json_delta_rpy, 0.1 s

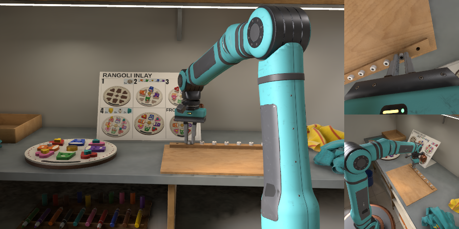R 534 435 35, 0 0 -100, -18 98 0, 15. Camera -779 -64 404, 90 39 -19, 40 -92 2

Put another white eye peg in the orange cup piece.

{"arm": {"position": {"x": 0.3, "y": -0.1, "z": 2.8}, "grip": 0.12}}
